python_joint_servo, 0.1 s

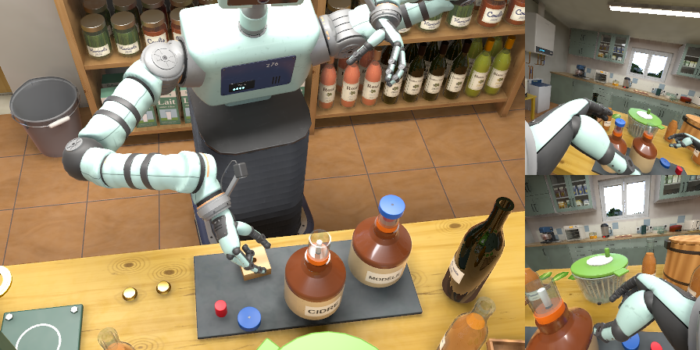R joints 85 63 -43 102 -143 70 -98, 682 -126 177, 30 70 -64, 92 -40 0, 26, tips 13 12 104, 12 65 105, 5 36 62. L joints -2 111 75 139 104 -73 147, 418 165 344, 47 -74 -49, -88 -46 -15, 81, tips 13 10 103, 18 -89 104, 3 -89 105. Torso joints 115. Base. Camera 1214 -262 1085, -61 16 -77, 26 97 -1
right.servo_j([1.487, 1.101, -0.755, 1.775, -2.502, 1.221, -1.713])
right.gripper.move(0.026)
right.move_thumb(0.013, 0.012, 0.104)
right.move_index(0.012, 0.065, 0.105)
right.move_middle(0.005, 0.036, 0.062)
left.servo_j([-0.043, 1.940, 1.312, 2.421, 1.812, -1.266, 2.573])
left.gripper.move(0.081)
left.move_thumb(0.013, 0.010, 0.103)
left.move_index(0.018, -0.089, 0.104)
left.move_middle(0.003, -0.089, 0.105)
torso.move(0.115)
base.move(0.000, 0.000, 0.000)

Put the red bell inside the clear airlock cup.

right.servo_j([1.336, 1.182, -0.706, 1.821, -2.495, 1.126, -1.693])
right.gripper.move(0.024)
right.move_thumb(0.012, 0.014, 0.104)
right.move_index(0.012, 0.064, 0.105)
left.servo_j([-0.046, 1.940, 1.309, 2.424, 1.807, -1.265, 2.575])
